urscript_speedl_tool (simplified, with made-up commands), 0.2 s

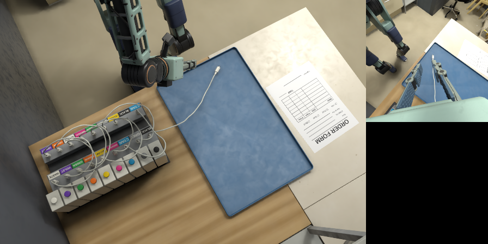R 12 951 452, 41 79 46, 91 -35 -22, 33. Base. Camera 1160, 0 96 26, 100 0 0

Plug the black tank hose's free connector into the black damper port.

speedl(in_tool([0.015, 0.066, 0.153, 0.00, 0.51, 0.47]), a=5)
rq_move(188)
set_base([0.000, 0.000, 0.00])
